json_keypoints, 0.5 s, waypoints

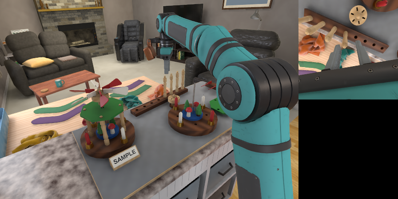R 724 -388 1059, -1 0 -100, -53 85 1, 35. Camera 177 256 1350, 64 -60 -48, -70 -71 -5
{"arm": {"points": [724.6, -388.3, 1179.3, 738.0, -411.2, 1059.1, 709.3, -364.8, 1059.5]}}

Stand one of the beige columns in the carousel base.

{"arm": {"points": [743.4, -392.0, 1168.3, 757.3, -415.2, 1048.3, 729.4, -368.3, 1048.4]}}
